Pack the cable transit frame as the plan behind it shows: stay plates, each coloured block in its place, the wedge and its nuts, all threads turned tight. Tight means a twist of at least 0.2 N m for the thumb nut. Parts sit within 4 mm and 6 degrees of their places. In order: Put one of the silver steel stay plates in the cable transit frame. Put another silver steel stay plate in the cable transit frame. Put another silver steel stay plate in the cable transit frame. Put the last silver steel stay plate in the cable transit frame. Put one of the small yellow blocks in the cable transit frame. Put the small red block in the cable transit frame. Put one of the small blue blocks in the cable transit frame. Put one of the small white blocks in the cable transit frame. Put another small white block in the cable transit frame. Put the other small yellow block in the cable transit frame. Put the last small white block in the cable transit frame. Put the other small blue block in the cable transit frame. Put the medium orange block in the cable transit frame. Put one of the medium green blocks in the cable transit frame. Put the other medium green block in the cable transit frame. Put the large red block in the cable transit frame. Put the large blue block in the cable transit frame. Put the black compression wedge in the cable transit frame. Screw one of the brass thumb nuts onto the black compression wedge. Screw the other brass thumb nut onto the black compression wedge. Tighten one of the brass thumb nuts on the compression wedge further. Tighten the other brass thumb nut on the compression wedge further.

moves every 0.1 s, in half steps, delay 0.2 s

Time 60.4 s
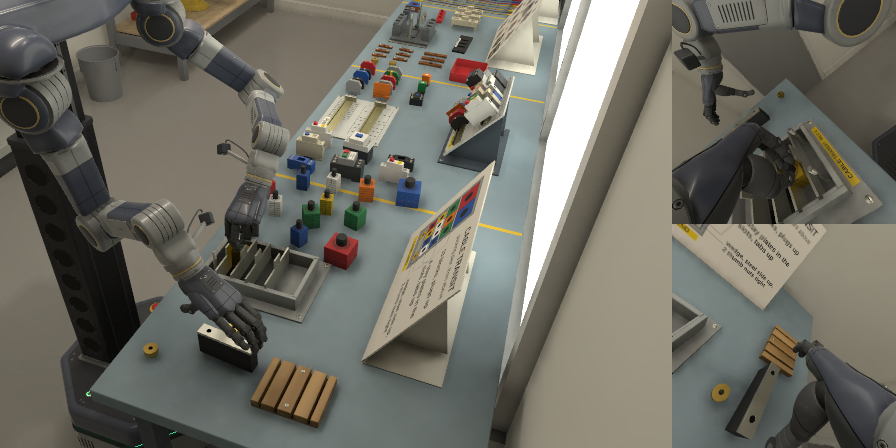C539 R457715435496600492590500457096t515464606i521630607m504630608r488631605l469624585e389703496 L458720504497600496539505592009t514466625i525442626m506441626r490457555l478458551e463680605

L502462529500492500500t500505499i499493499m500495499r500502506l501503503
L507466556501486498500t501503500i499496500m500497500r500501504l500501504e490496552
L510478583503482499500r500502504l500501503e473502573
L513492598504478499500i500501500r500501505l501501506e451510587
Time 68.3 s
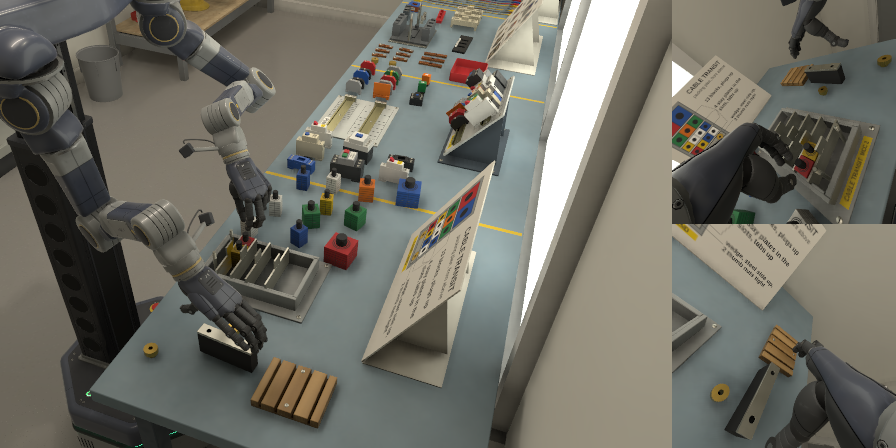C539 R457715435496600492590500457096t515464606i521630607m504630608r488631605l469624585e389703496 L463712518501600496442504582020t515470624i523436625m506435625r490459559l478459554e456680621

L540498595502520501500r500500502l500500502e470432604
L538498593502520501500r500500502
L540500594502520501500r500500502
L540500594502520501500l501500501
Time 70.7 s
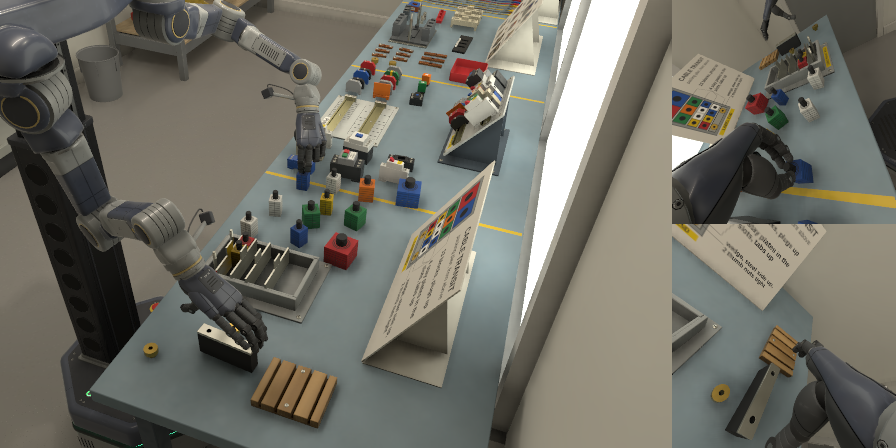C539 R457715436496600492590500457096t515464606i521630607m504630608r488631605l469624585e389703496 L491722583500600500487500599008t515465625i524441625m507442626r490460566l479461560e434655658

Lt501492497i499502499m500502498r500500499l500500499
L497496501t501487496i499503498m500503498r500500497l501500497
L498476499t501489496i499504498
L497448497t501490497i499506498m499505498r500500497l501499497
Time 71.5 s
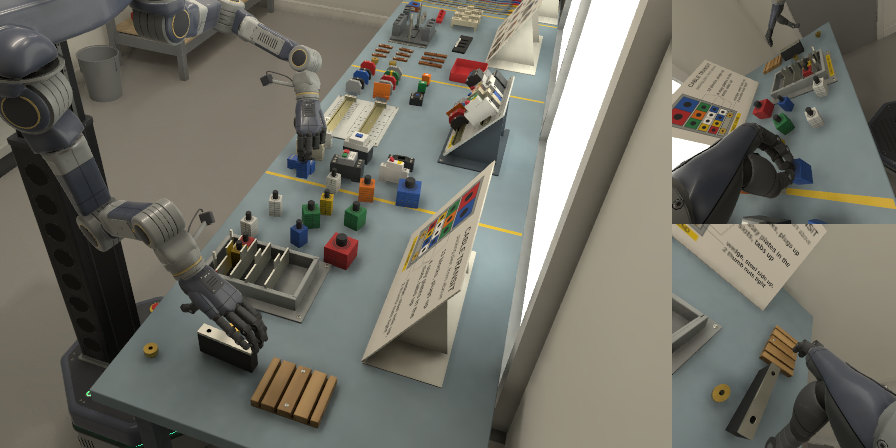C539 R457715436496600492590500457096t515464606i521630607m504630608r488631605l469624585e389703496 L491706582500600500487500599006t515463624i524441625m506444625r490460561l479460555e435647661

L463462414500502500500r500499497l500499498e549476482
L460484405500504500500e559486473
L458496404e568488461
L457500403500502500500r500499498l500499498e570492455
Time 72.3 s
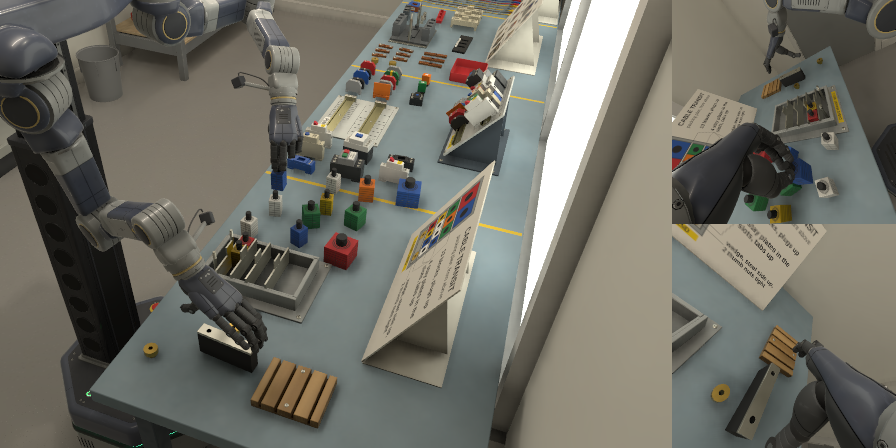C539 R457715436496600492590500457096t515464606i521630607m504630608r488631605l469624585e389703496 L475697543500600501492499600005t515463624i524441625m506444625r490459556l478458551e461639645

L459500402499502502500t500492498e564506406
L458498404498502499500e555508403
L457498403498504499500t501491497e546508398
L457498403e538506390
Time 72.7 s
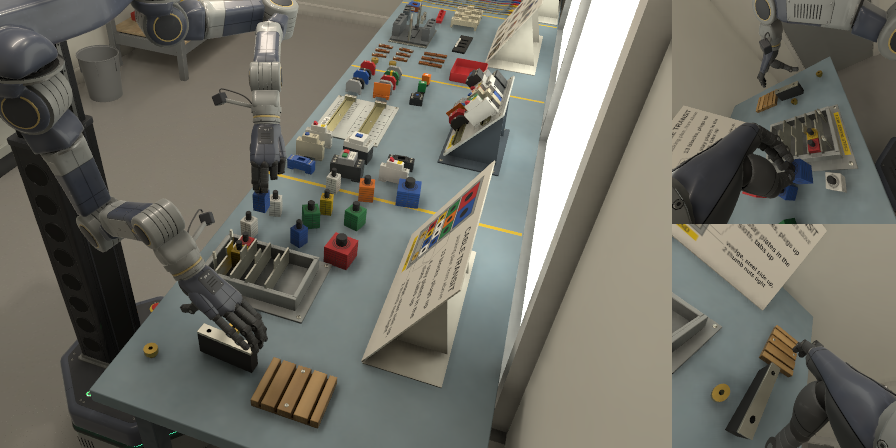C539 R457715435496600492590500457096t515464606i521630607m504630608r488631605l469624585e389703496 L466697522500600501494499600006t515463624i524441625m506444625r490457556l478458551e475640625

L456498405500502500500
L458502410500502500500
L469514433498502499500
L483522460498502499500
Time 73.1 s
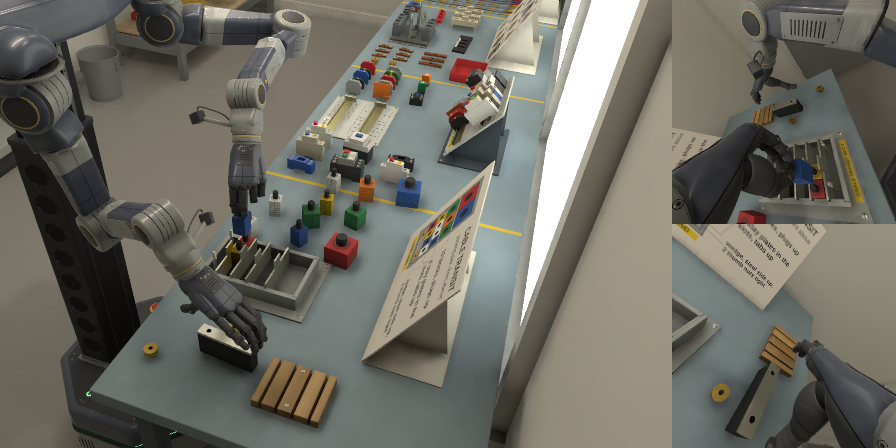C539 R457715435496600492590500457096t515464606i521630607m504630608r488631605l469624585e389703496 L456698498500600501496499600006t515463624i524441625m506444625r490457556l478458551e482642600

L491516484
Lt500495498i499505498m500502499
Lr500500501
Ll500500501
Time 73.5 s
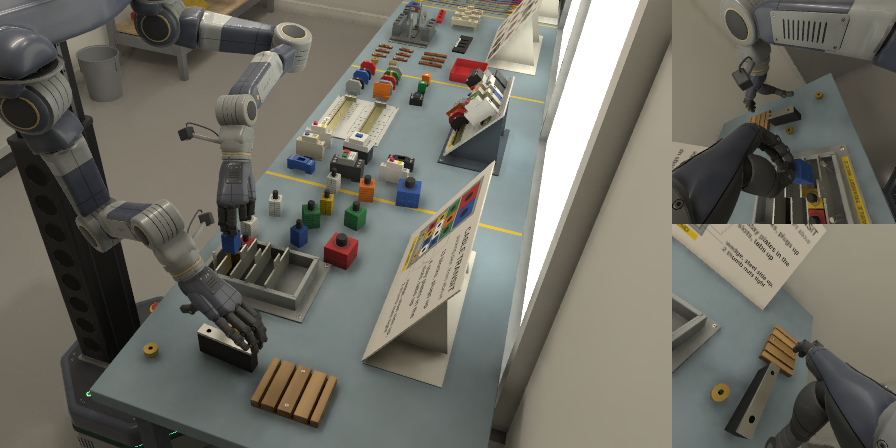C539 R457715435496600492590500457096t515464606i521630607m504630608r488631605l469624585e389703496 L455701495500600501497499600006t515463624i524441625m506444625r490457556l478458551e482644594

Lt501493498
hold
L499500504498498499500
L497504508494496500500
L497510509494496500500e497508514
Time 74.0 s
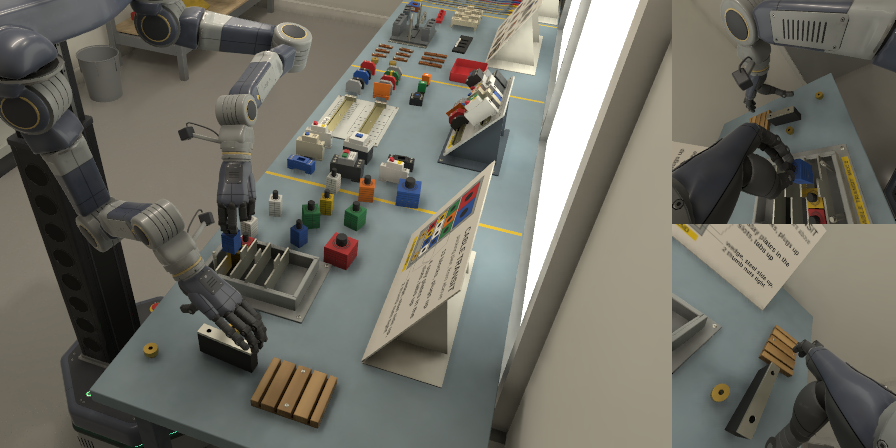C539 R457715435496600492590500457096t515464606i521630607m504630608r488631605l469624585e389703496 L455701495500600500497500600006t514463624i523441625m506444625r490457557l478458552e482645595

L496518505
L499518502
hold
hold
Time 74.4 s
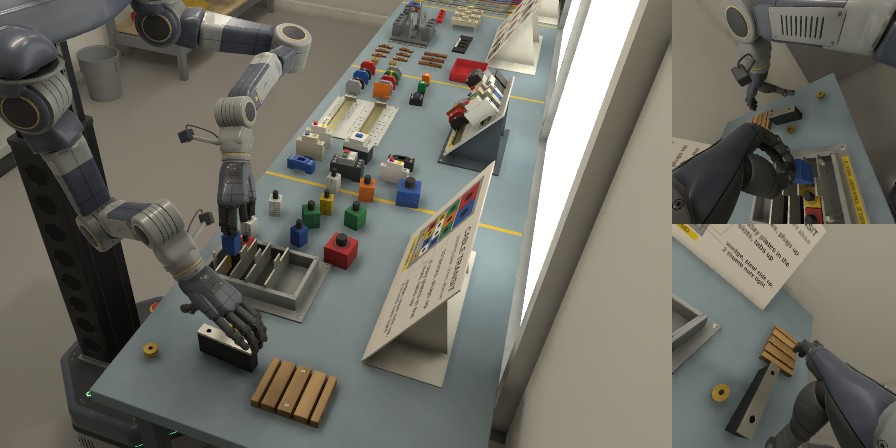C539 R457715435496600492590500457096t515464606i521630607m504630608r488631605l469624585e389703496 L455704496500600497494503600006t514463624i523441625m506444625r490457557l478458552e481647597

L497498501
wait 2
L497520501
L497542501
L501556504
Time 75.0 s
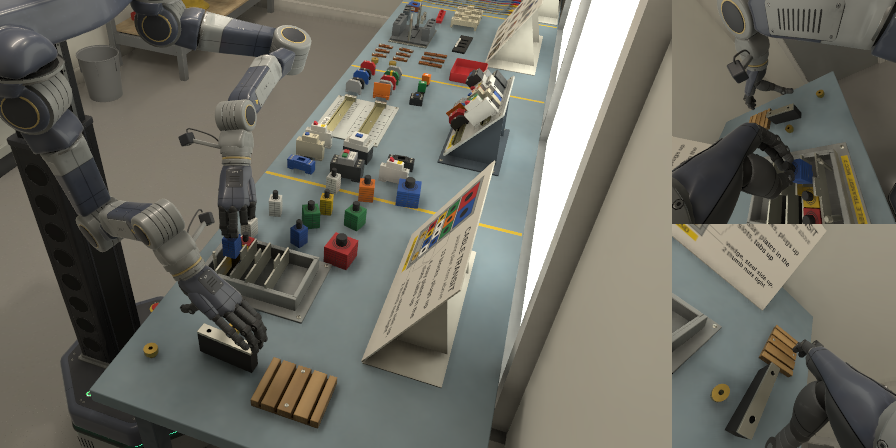C539 R457715435496600492590500457096t515464606i521630607m504630608r488631605l469624585e389703496 L455705496500600497495503600006t514463624i523441625m506444625r490457557l478458552e481648597

L501558509e491528507
L500548506
L499532504
L497516501
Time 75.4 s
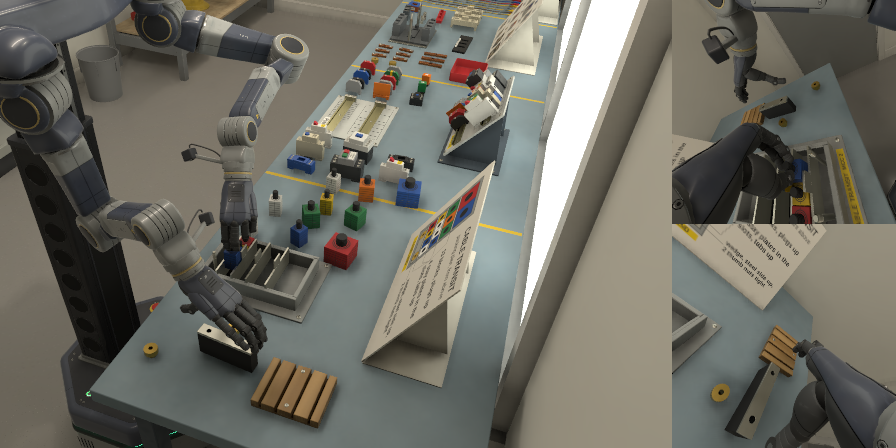C539 R457715435496600492590500457096t515464606i521630607m504630608r488631605l469624585e389703496 L455717497500600497495503600006t515463624i523441625m506444625r490457557l478458552e479655598

hold
hold
hold
L499498502t501497500i500502500m500501500
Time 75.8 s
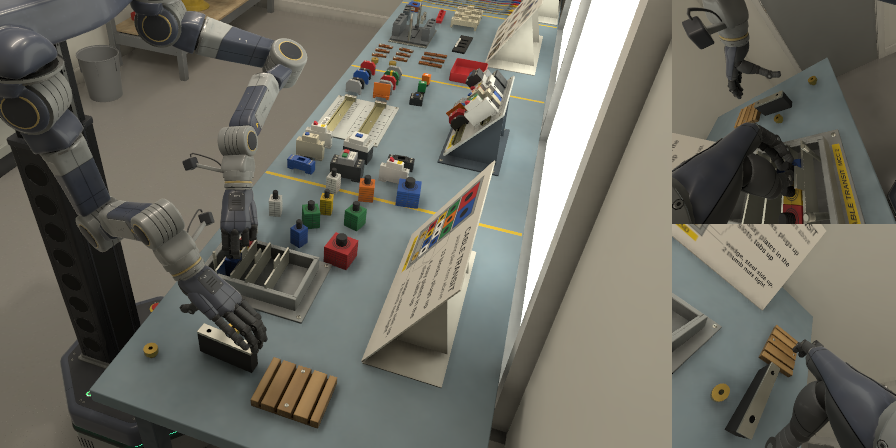C539 R457715435496600492590500457096t515464606i521630607m504630608r488631605l469624585e389703496 L455720497500600497495503600006t514463624i523441625m506444625r490457557l478458552e478656598

Lt499500500i500501500m500501500
L500496500t500501500i500499500m500498500
L500494500t500503500i500497500m500497500
L499482502t500504500i500496500m500496500
L498468506t500505500i500495500m500493500r500500502l500500501
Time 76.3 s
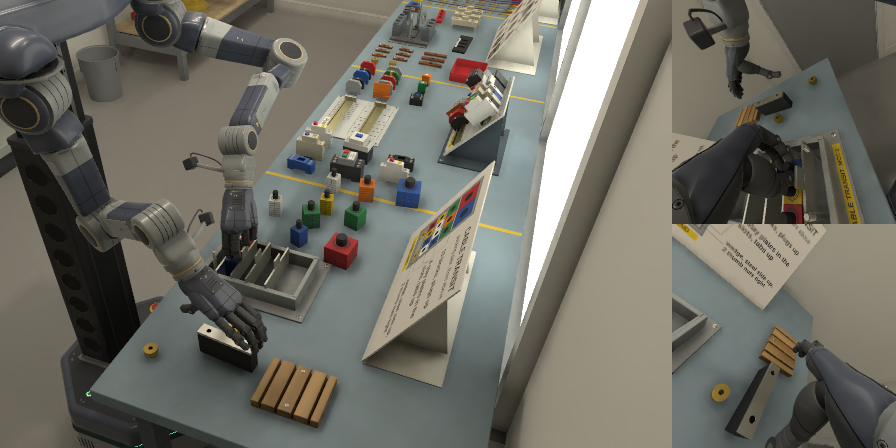C539 R457715435496600492590500457096t515464606i521630607m504630608r488631605l469624585e389703496 L455720497500600497495503600009t514465624i524440625m506443625r490457557l478458552e478656598

L502462529t500504500i500496500r500502503l500500503
L505464557502500501500i500499500r500501503l501502505e503468555
L508478584r500503504l501501503e495468579
L510492600503498499500t501501500r500502504l501502504e483472598
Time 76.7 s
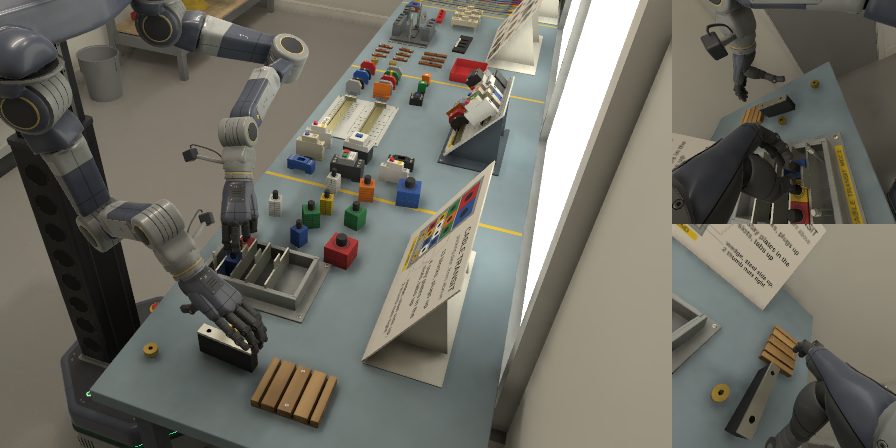C539 R457715435496600492590500457096t515464606i521630607m504630608r488631605l469624585e389703496 L456713503500600498494502600020t514470624i524435625m506435625r490459560l478459555e479651604

L512498607503498499500
L512502600r500500502l501501503
L508510577504500501500r500500502
L506516549
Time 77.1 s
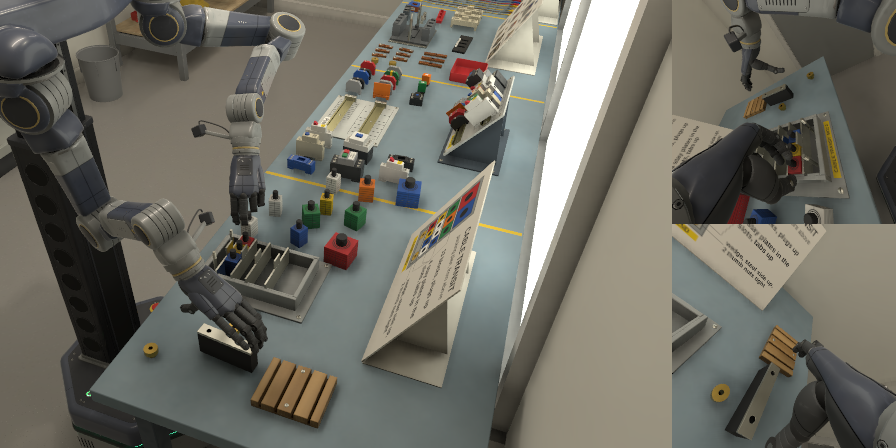C539 R457715436496600492590500457096t515464606i521630607m504630608r488631605l469624585e389703496 L459712522501600499493501600021t515471624i524436625m506435625r490461564l478461558e473645627

L503512522r500499502
hold
hold
hold
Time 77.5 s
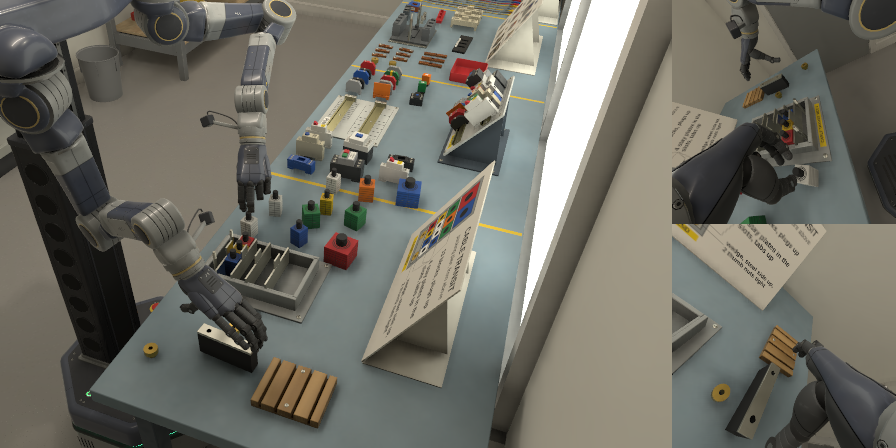C539 R457715435496600492590500457096t515464606i521630607m504630608r488631605l469624585e389703496 L460714532500600500493500600021t515471624i524436625m506435625r490460566l479461560e470644633

L497516501t500496500i500504500m500504500
L497532503t500495500i500505500m500505500
L497534501i500505500
L497528501t500496500i500505500m500505500e498516493
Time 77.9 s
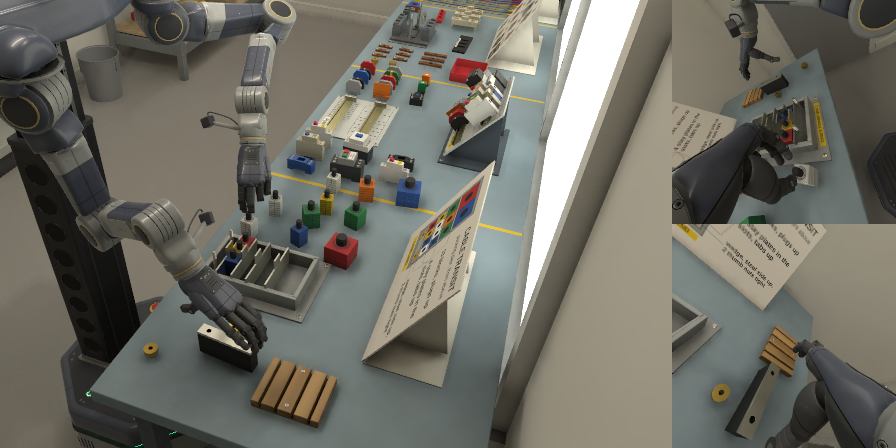C539 R457715435496600492590500457096t515464606i521630607m504630608r488631605l469624585e389703496 L460717532500600500493500600017t515469624i524438625m506437625r490460566l479461560e470646633

L498516499t500496500i500505500m500505500e501506496
L498504499t500496500i500505500m500505500e501502498
Lt500498499i499501499m500500499
Lt500494498i499502499m500501499r500500498l500500499
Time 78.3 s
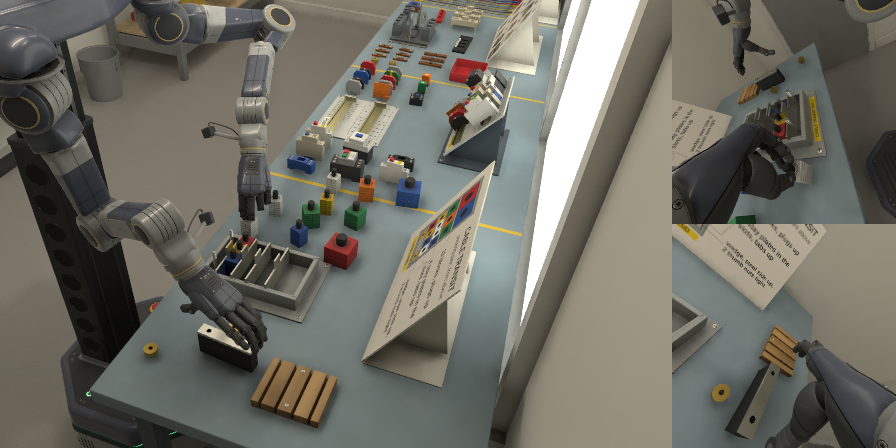C539 R457715435496600492590500457096t515464606i521630607m504630608r488631605l469624585e389703496 L460722532500600500493500600008t515465625i524443626m506442626r490460566l479461560e469648632

L497498501t501489496i499504498m500503498r500500497l500500497
L497478501t501490497m500504498l501500497
L498454499i499506498m500505498r500500497
L498428495500498500500r500500497l501499497
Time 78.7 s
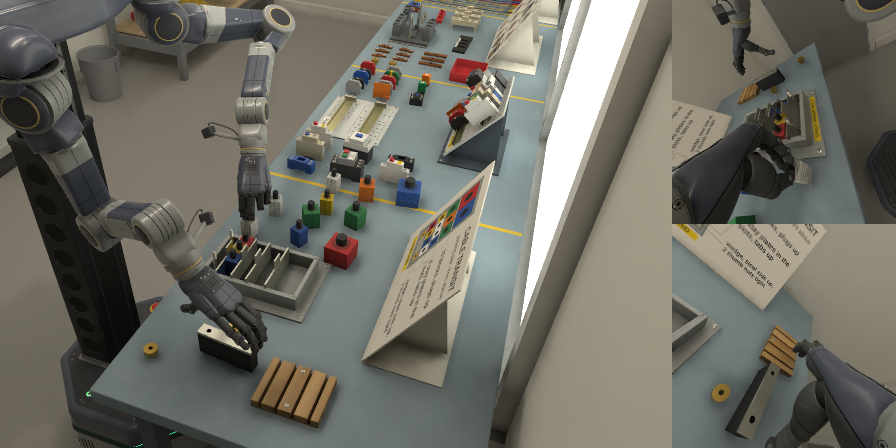C539 R457715435496600492590500457096t515464606i521630607m504630608r488631605l469624585e389703496 L460720532500600500493500600006t515463624i524443625m506442625r490460564l479461557e469647632

L496410488e516442491
L492414465500498500500r500500497l500500498e528452465
L486432439500496500500r500500497l500500498e538474437
L481458418500492500500e543494411
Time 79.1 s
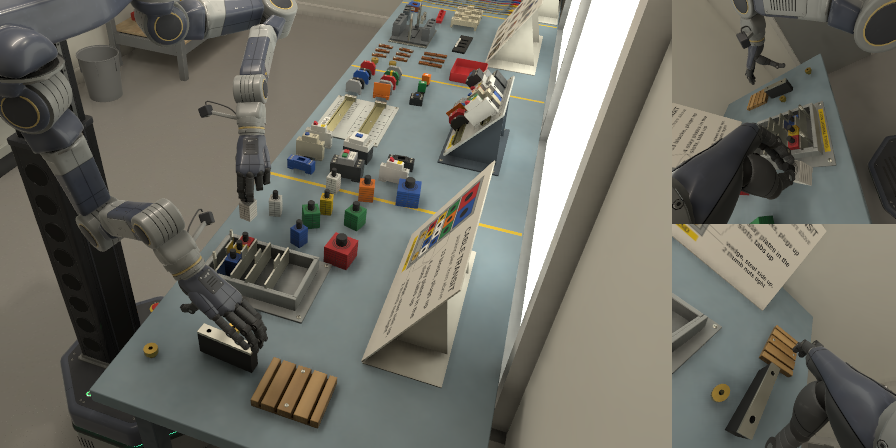C539 R457715436496600492590500457096t515464606i521630607m504630608r488631605l469624585e389703496 L459703528500600500492500600006t515464624i524443625m506443625r490460561l479460555e473637630

L483480407500492500500r500499497l500499498
L481494401500492500500
L480500403500492500500
L479500405498492499500r499499499l500499499e510512391
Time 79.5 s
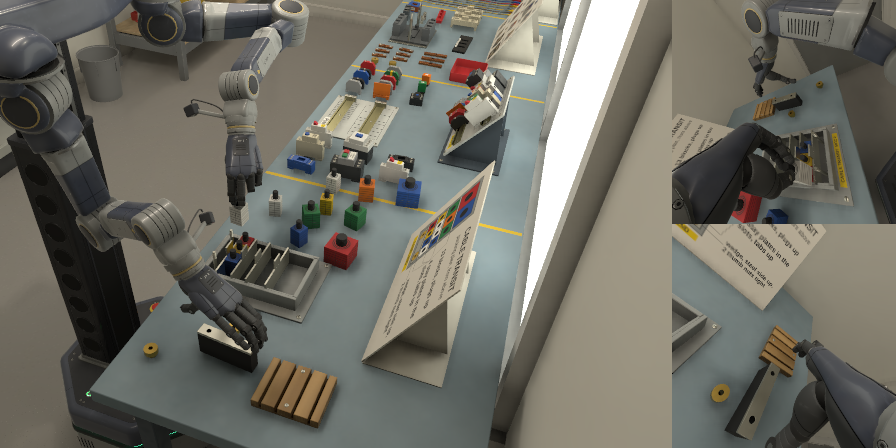C539 R457715435496600492590500457096t515464606i521630607m504630608r488631605l469624585e389703496 L456697509500600501486499599006t515464624i524443625m506443625r490459557l479459552e481638608

L480500410498492499500e503506399
L484510432498494499500e496510424
L491522461498496499500r500498499
L497518486
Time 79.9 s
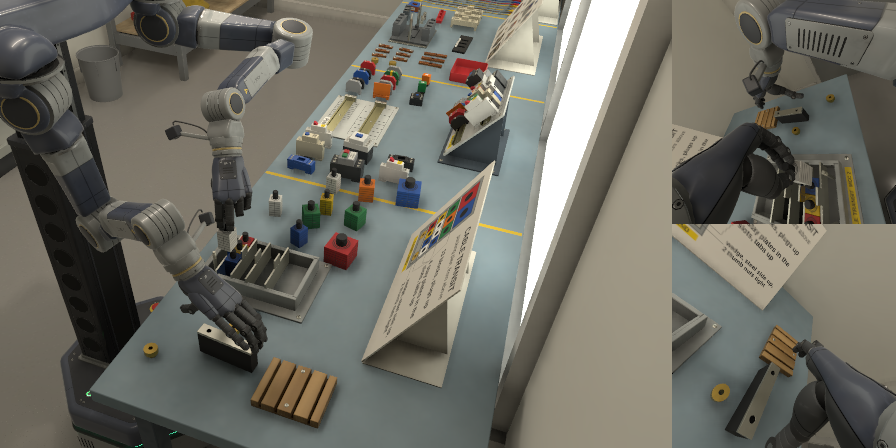C539 R457715435496600492590500457096t515464606i521630607m504630608r488631605l469624585e389703496 L452698490499600501481499598006t515464624i524443625m506443625r490458556l478458551e482640586

hold
hold
hold
hold
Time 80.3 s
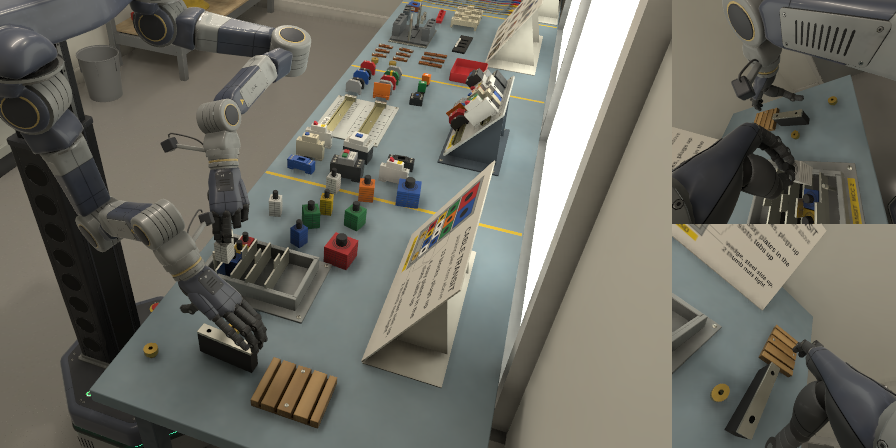C539 R457715435496600492590500457096t515464606i521630607m504630608r488631605l469624585e389703496 L452701488500600500480500598006t515464624i524443625m506443625r490457556l478458551e482642584

hold
L498514506498498499500
L499528508496498501500
L499534508496498501500
L500536506
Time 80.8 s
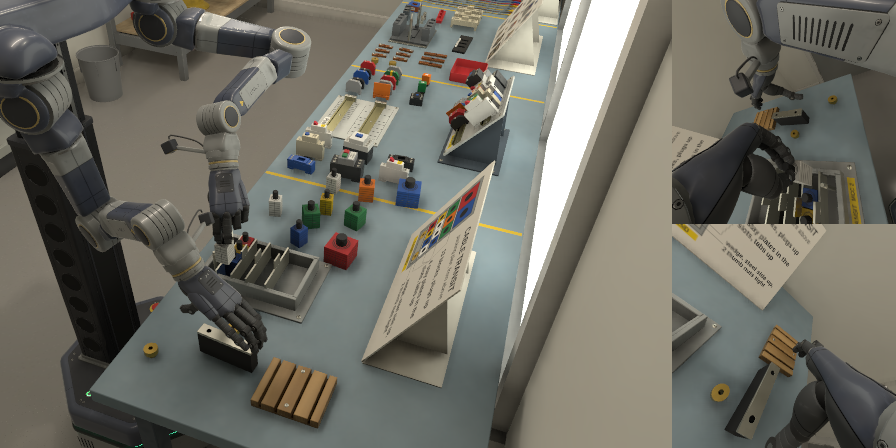C539 R457715435496600492590500457096t515464606i521630607m504630608r488631605l469624585e389703496 L452704488500600498479501598006t515464624i524443625m506443625r490457556l478458551e481645586

L499528504
L500518506e501502504
L501508509e501498504
L502502507
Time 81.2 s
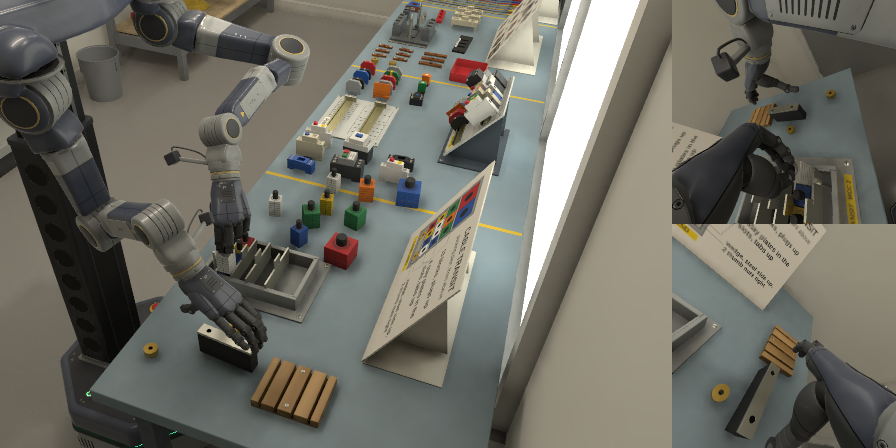C539 R457715435496600492590500457096t515464606i521630607m504630608r488631605l469624585e389703496 L452710489500600498479502598006t515464624i524443625m506443625r490457556l478458551e480649587

hold
L499498504
hold
hold
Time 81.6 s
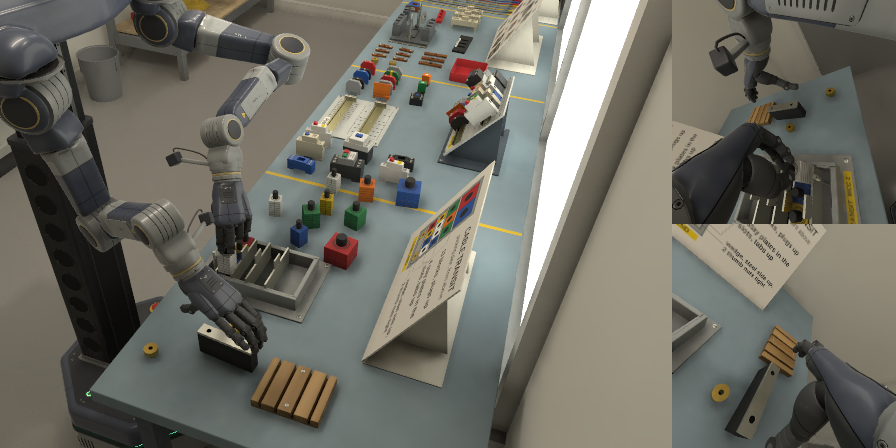C539 R457715435496600492590500457096t515464606i521630607m504630608r488631605l469624585e389703496 L452711490500600498479502598006t515464624i524443625m506443625r490457556l478458551e481649588

hold
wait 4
L499508504
L499520504
L497530501
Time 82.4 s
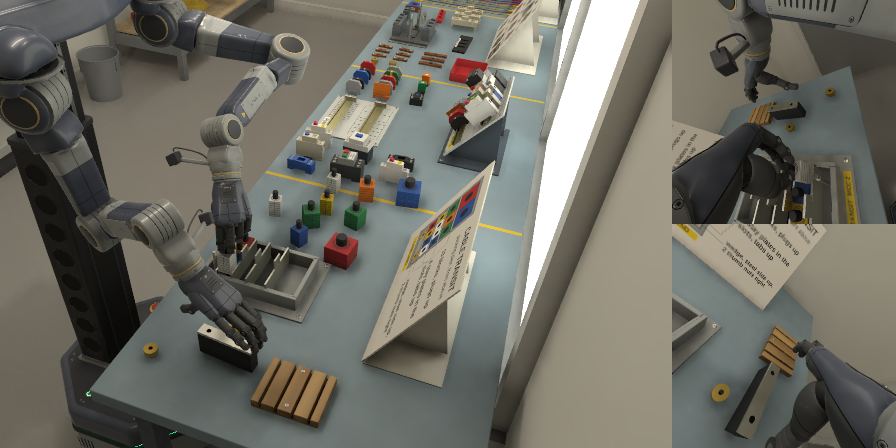C539 R457715435496600492590500457096t515464606i521630607m504630608r488631605l469624585e389703496 L452711490500600498479502598006t515464624i524443625m506443625r490457556l478458551e480649588

L497534497
L496532499
L497524501
L499512502
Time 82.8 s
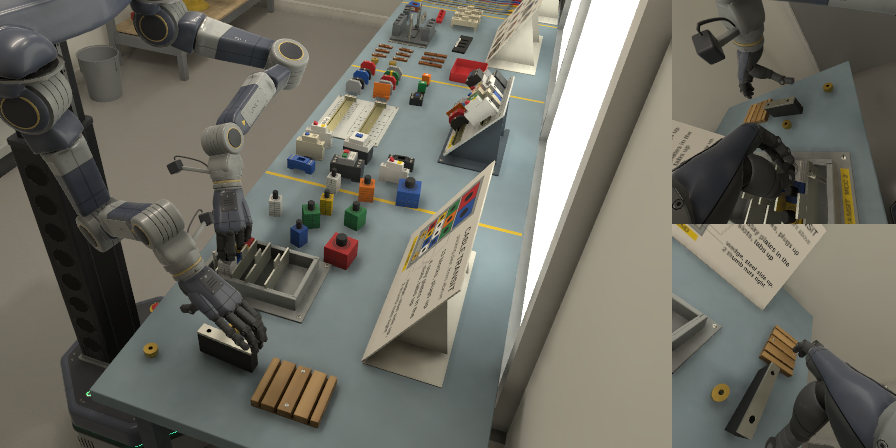C539 R457715435496600492590500457096t515464606i521630607m504630608r488631605l469624585e389703496 L452718490500600498479502598006t515464624i524444625m506443625r490457556l478458551e479654588

L499504502
hold
hold
L499498502t501493498i499504499m500503499
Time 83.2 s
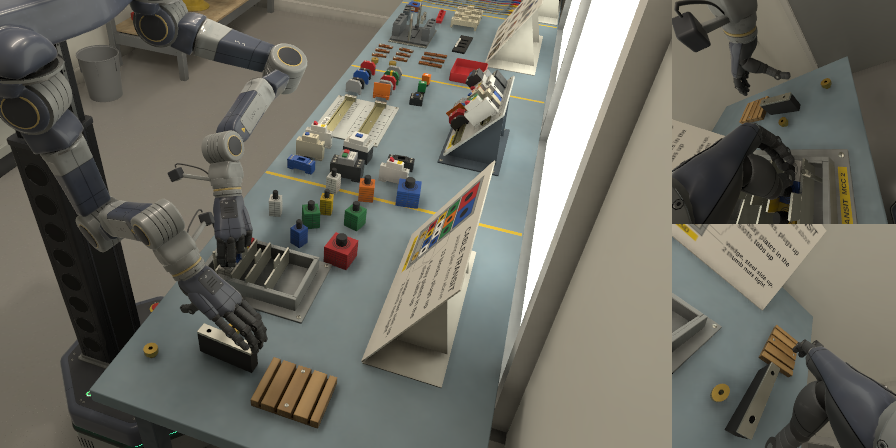C539 R457715435496600492590500457096t515464606i521630607m504630608r488631605l469624585e389703496 L452720490500600498479502598006t515464624i524444625m506443625r490457556l478458551e479655588

Lt500498500i500501500m500501500
Lt500501500i500499500m500499500
L498494499t500502500i500498500m500498500e503490497
L497480501t500503500i500497500m500497500e506482496
L500466506t500504500i500496500m500496500
L507462526500504500500t500505500i500494500m500495500r500502504l501502502
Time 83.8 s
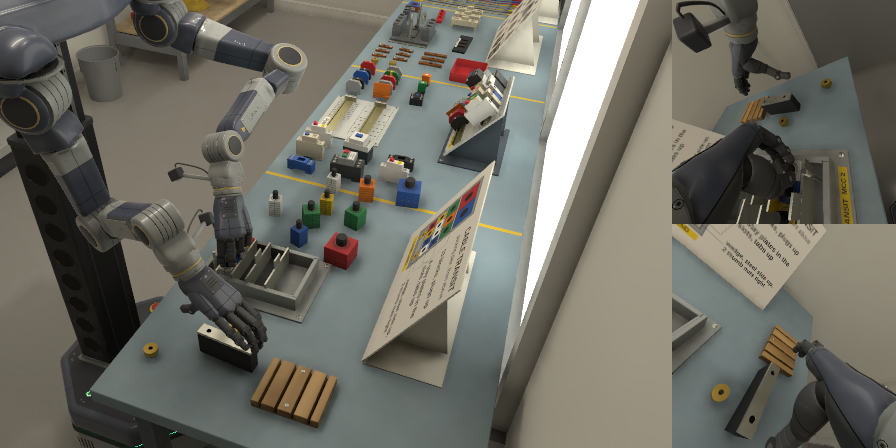C539 R457715435496600492590500457096t515464606i521630607m504630608r488631605l469624585e389703496 L452719490500600498479502598010t515466624i524441626m506441625r490457556l478458551e479653587

L518466551500508500500r500501503l500502505
L523480577500512500500r500502507l500501504e507460581
L530492594503514499500i499499500r500500504l500501503e501454596
L532498599503514499500r500500504l501500502e491454599
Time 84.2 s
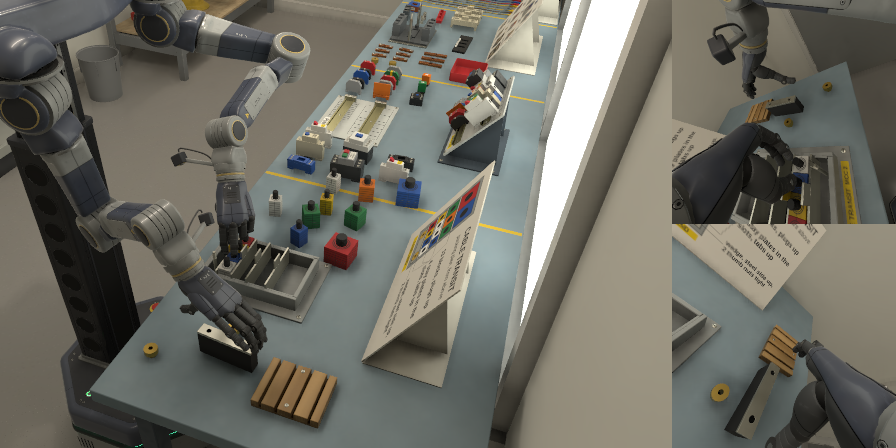C539 R457715435496600492590500457096t515464606i521630607m504630608r488631605l469624585e389703496 L455712497500600498483502598020t515471624i524436626m506436625r490458559l478460554e481647599

L532500599502514501500r500500502e484446596
L533500597502514501500r500500502l500500502e479432586
Re500500500 L531500596502514501500l500500502e474424578
L531498596502514501500r500500502e465434572
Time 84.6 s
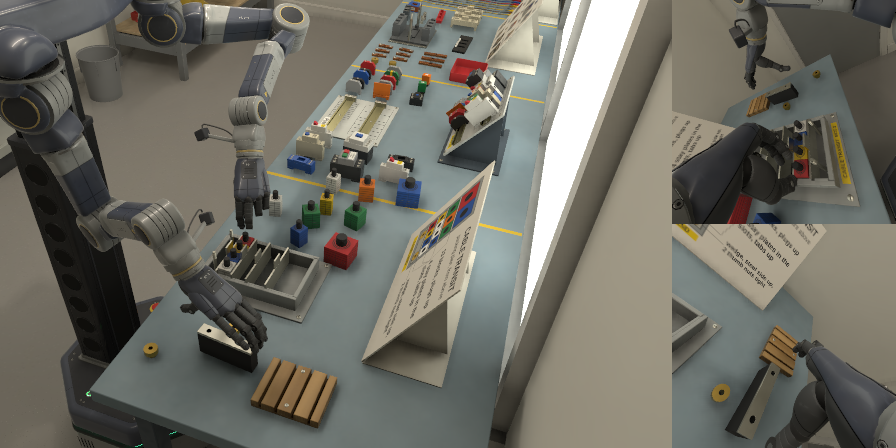C539 R457715436496600492590500457096t515464606i521630607m504630608r488631605l469624585e389703496 L462712519500600499493501600021t515471624i523435626m506435625r490459564l479460557e478635620

L533500597503512499500r500501501l501500501e456462573
L533500595503514499500r500501501e444500582
L530500592502514501500e437528586
L521508570500512500500l500500501e448536562
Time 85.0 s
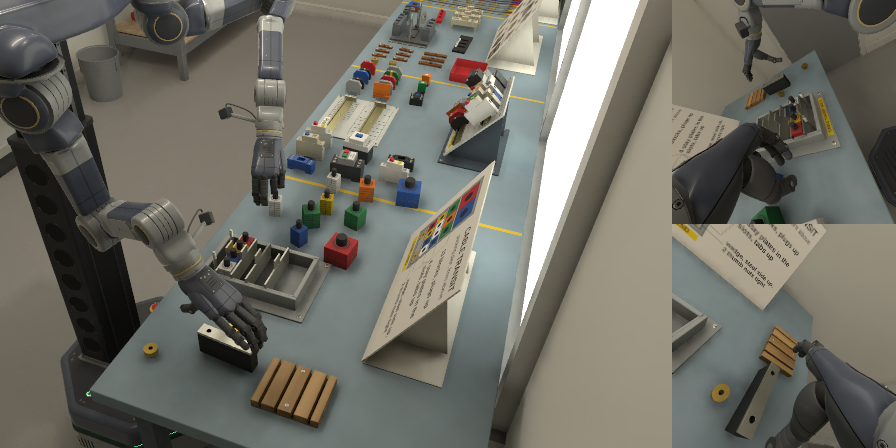C539 R457715435496600492590501457096t515464606i521630607m504630608r488631605l469624585e390704496 L470712540500600500503500600021t515471624i523435626m506435625r490459566l479461559e468626638

L512516543500508500500e469530531
L503512520e488518510
Le501500498
L498500499
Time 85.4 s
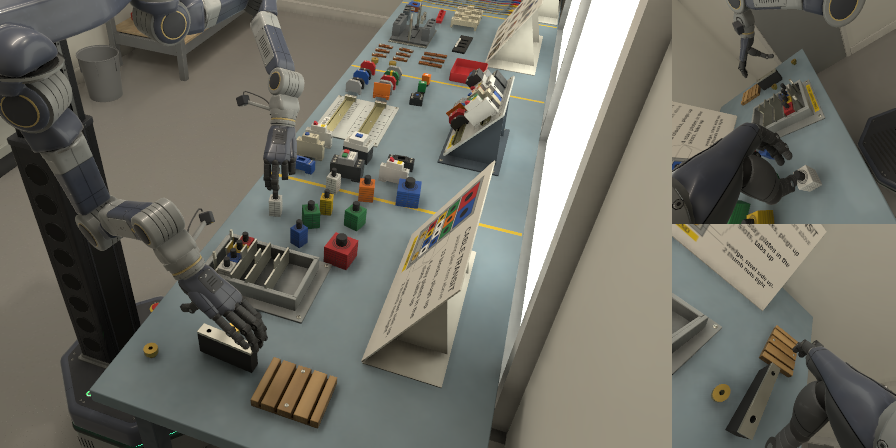C539 R457715436496600492590500457096t515464606i521630607m504630608r488631605l469624585e389703496 L475714554500600500510500600021t515471624i523435626m506435625r490460566l479461560e459632648

hold
L498502499t500496500i500505500m500504500
L498516499500502500500t500495500i500506500m500505500
L498530499i500506500m500505500
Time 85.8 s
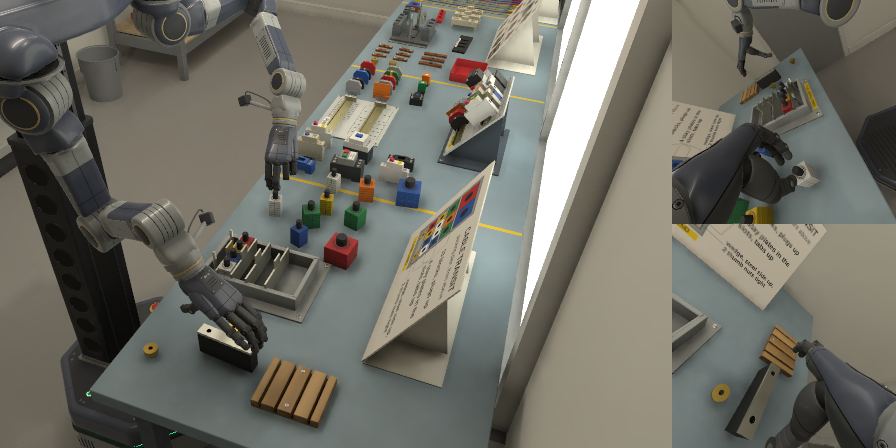C539 R457715435496600492590500457096t515464606i521630607m504630608r488631605l469624585e390703496 L475714554500600500510500599021t515471624i523435626m506436625r490460566l479461560e460632647

L497534501t500496500i500507500m500505500
L498528499t500496500i500506500m500505500
L498516499t500498500i500501499m500505500
Lt500497499i500503499m500501499l500500499
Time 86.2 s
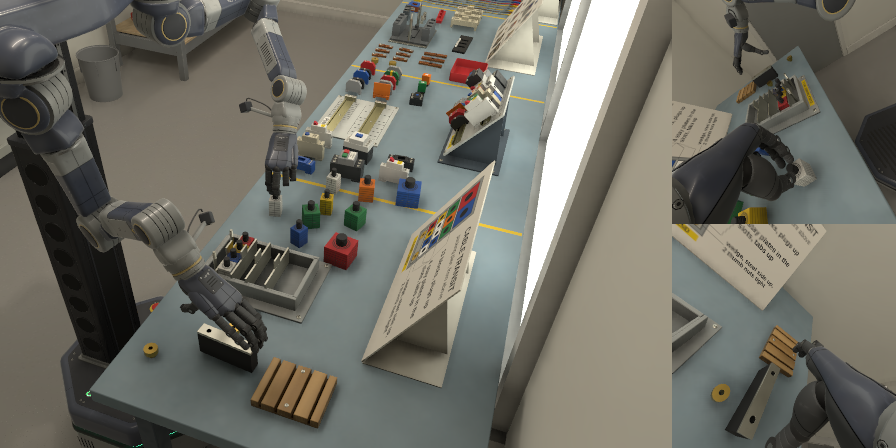C539 R457715436496600492590500457096t515464606i521630607m504630608r488631605l469624585e389703496 L475720554500600500511500599009t515466624i524443626m506442626r490460566l479461560e460637647

L497500501t500492497i499504498m500502498r500500498l500500498
Lt501491497m500503498r500500497l501500497
L497496501t500493498r500500497
L498478499r500500497l501499497
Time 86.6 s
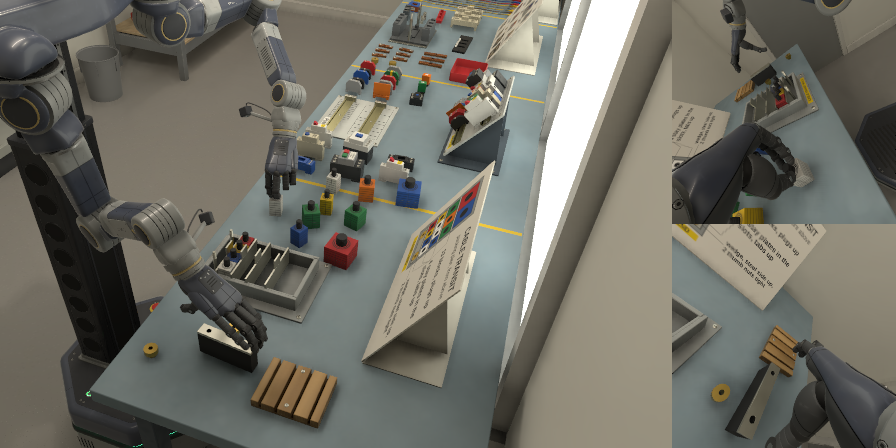C539 R457715436496600492590500457096t515464606i521630607m504630608r488631605l469624585e389703496 L475722554500600500511500599007t515465624i524444626m506443625r490460565l478461558e460637646

L498454499r500500497e502464501
L498428495r500500497l500500498
L496412488t501493498m500504498r500500497l500500498
L491416467500504500500t501492498i499504499l500500498
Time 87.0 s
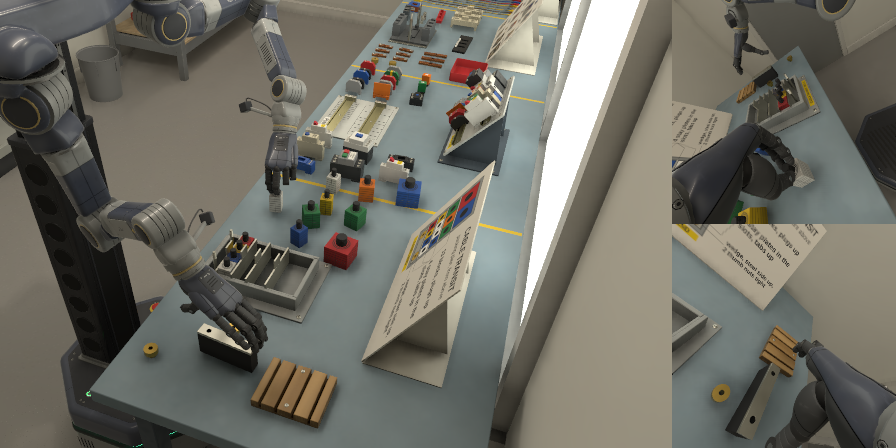C539 R457715436496600492590500457096t515464606i521630607m504630608r488631605l469624585e389703496 L475715554500600500511500599007t515465624i524444625m506443625r490460561l479460555e460631647

L487430442500508500500t501491497m500505498r500499497l500499498e537460458
L485458420500512500500i499505498l500499498e555470437
L485480407500512500500e563488416
L483494402500512500500r499499499l500499499e560500411
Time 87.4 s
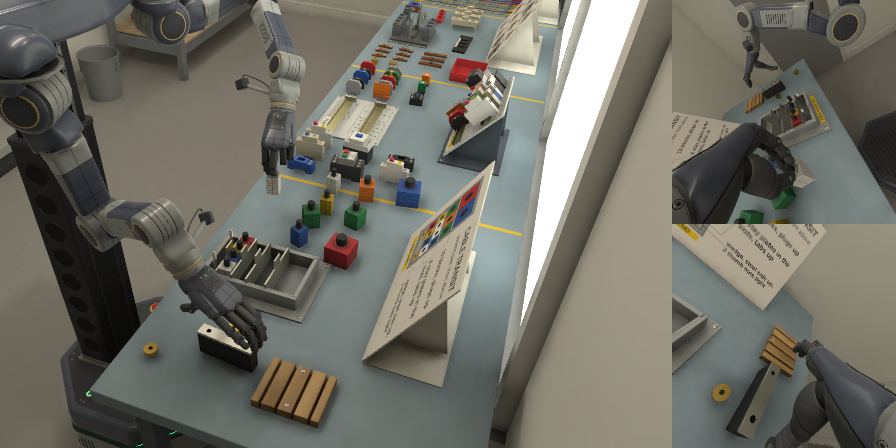C539 R457715436496600492590500457096t515464606i521630607m504630608r488631605l469624585e389703496 L473698545500600500515500599006t515465624i524444626m507443625r490459558l479459553e466622640

L482498404500514500500e553506409
L480498403500514500500e545510406
L480498403498512499500i499504499r500498499e536512400
L482498404498512499500e529514404
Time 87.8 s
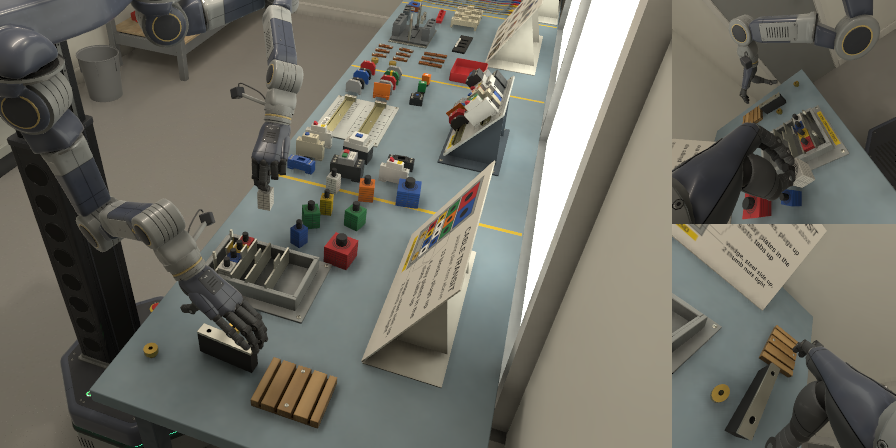C539 R457715435496600492590500457096t515464606i521630607m504630608r488631605l469624585e389703496 L470697523500600501525499597006t515465624i524445625m507443625r490458557l478458551e478623619

L484502411500512500500e520516409
L487514436500510500500e512524432
L490522462498506499500e506524462
L495516485
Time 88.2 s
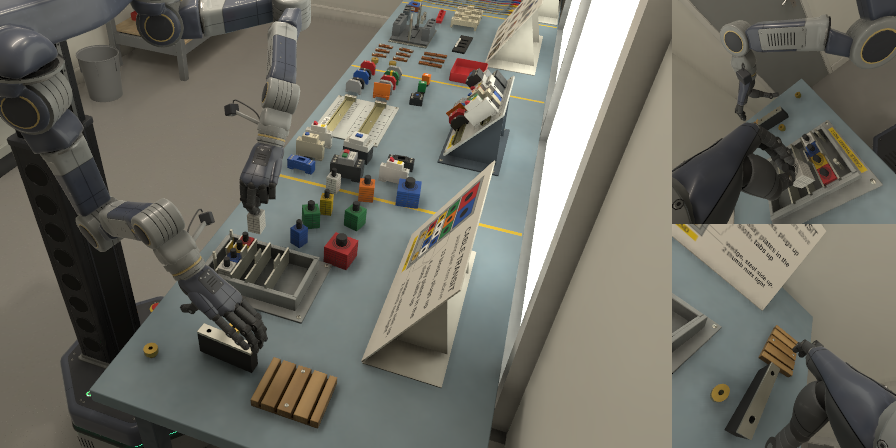C539 R457715435496600492590500457096t515464606i521630607m504630608r488631605l469624585e389703496 L466698503499600501534499594006t515465624i524444626m507443625r490457556l478458551e483626600

hold
hold
hold
L501502504496500501500
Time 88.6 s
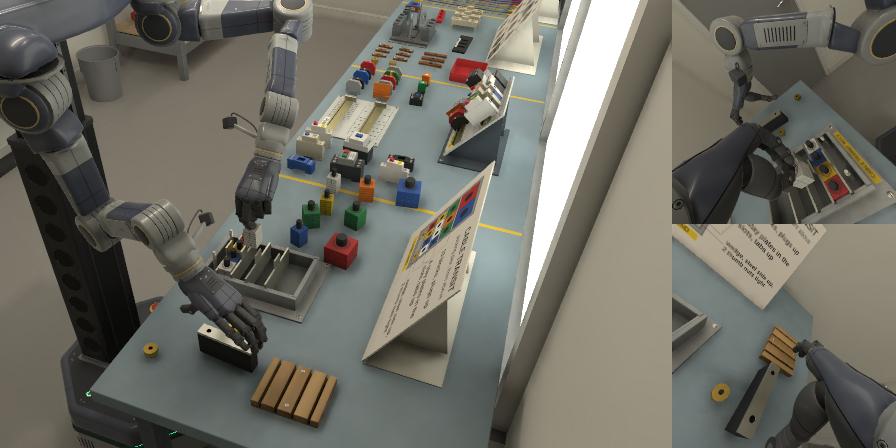C539 R457715435496600492590500457096t515464606i521630607m504630608r488631605l469624585e389703496 L465701500500600500536500593006t515465624i524444626m507443625r490457556l478458551e483628597

L500506506492498504500
L500514506493498502500
L499520504
L497514503
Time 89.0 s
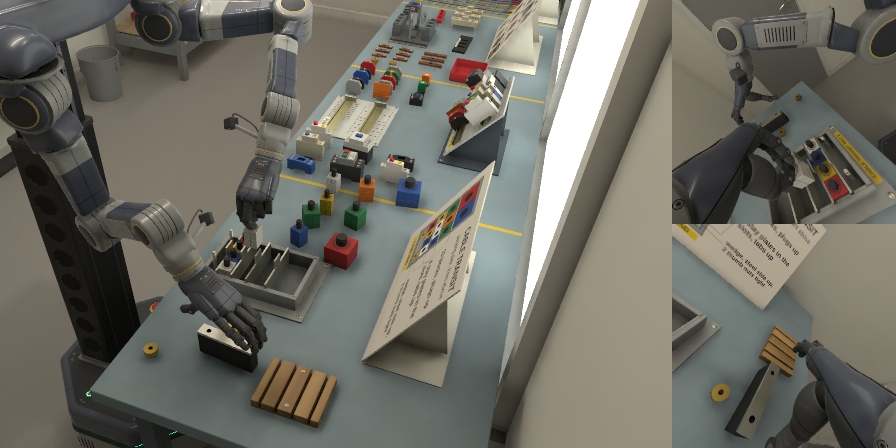C539 R457715435496600492590500457096t515464606i521630607m504630608r488631605l469624585e389703496 L466702500498600497535504594006t515465624i524444626m507443625r490457556l478458551e483631600

hold
hold
hold
L497518501
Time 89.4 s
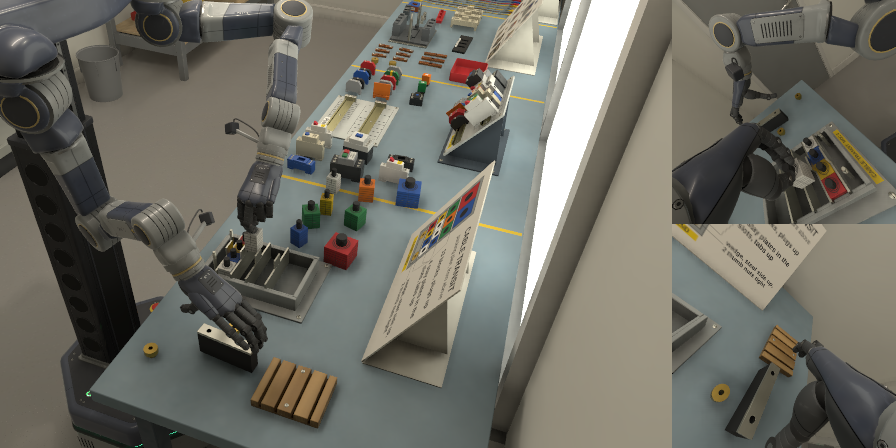C539 R457715435496600492590500457096t515464606i521630607m504630608r488631605l469624585e389703496 L466705501499600496535504594006t515465624i524444626m507443625r490457556l478458551e483632600

L498542499e500526489
L498556499e498536487
L499558502e496540492
L499548502500500500500e496532492
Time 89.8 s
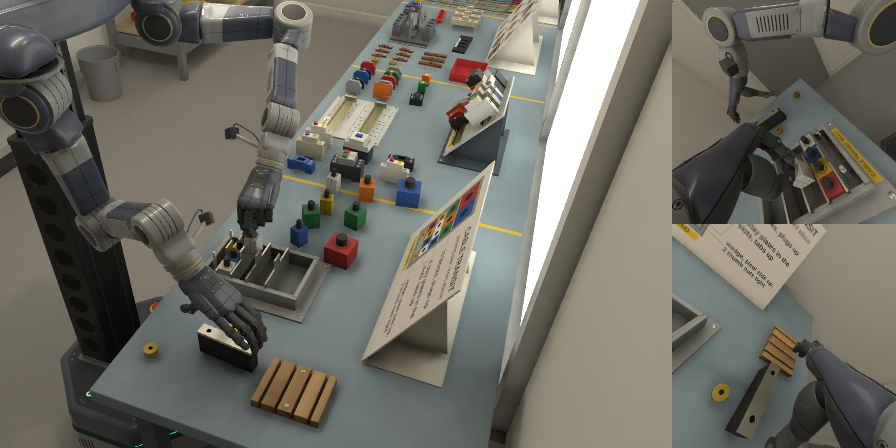C539 R457715435496600492590500457096t515464606i521630607m504630608r488631605l469624585e389703496 L466711501499600496535504594006t516465624i524444626m507443625r490457556l478458551e483637599

L497532501
L497514501
hold
hold
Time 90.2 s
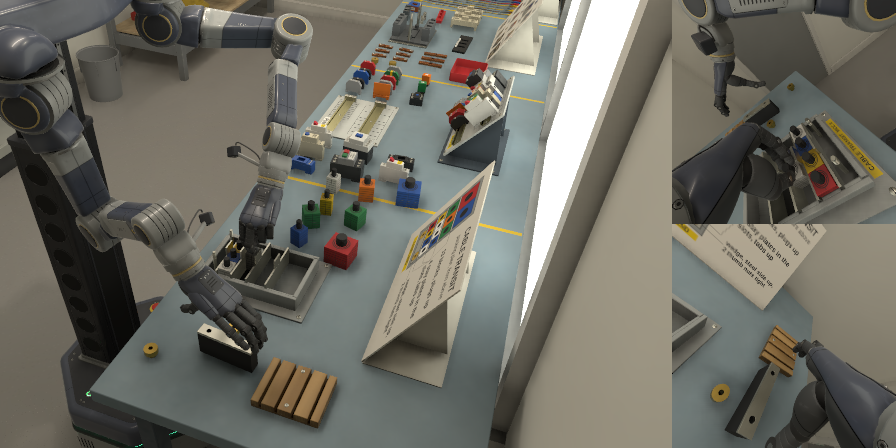C539 R457715435496600492590500457096t515464606i521630607m504630608r488631605l469624585e389703496 L466720501498600496535504594006t516465624i524444626m507443625r490457556l478458551e482642598

Lt501496499i500502499m500503499
Lt501500500i500501500m500501500
L497496501t500502500i500498500m500498500
L497494501t500503500i500497500m500497500
